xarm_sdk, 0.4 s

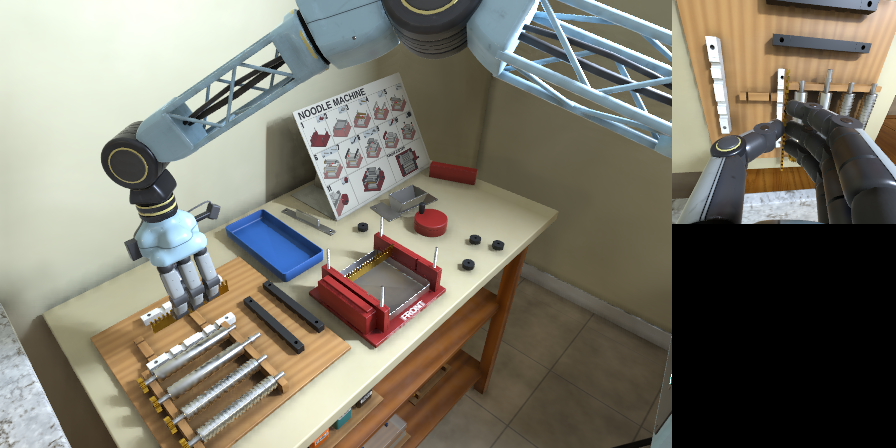R 847 289 120, -10 2 -99, -98 16 11, 0, tips 0 -10 176, 30 10 177, 0 10 178, -30 10 178. Base. Camera 274 587 697, 50 -64 -59, -80 -60 -3
arm.set_servo_cartesian([847.2, 289.1, 120.1, 174.0, 0.4, -99.5])
arm.set_gripper_position(0)
arm.move_thumb(0.0, -10.5, 175.6)
arm.move_index(30.3, 10.3, 177.4)
arm.move_middle(0.0, 10.1, 177.7)
arm.move_ring(-30.3, 9.8, 177.7)
base.move(0.0, 0.0, 0.0)

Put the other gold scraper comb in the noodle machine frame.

arm.set_servo_cartesian([782.7, 206.4, 127.1, 173.8, 1.0, -100.0])
arm.move_thumb(0.0, 9.0, 165.5)
arm.move_index(30.3, -0.4, 172.7)
arm.move_middle(0.0, -0.2, 173.4)
arm.move_ring(-30.3, -0.3, 173.6)
base.move(0.1, 0.0, 0.0)
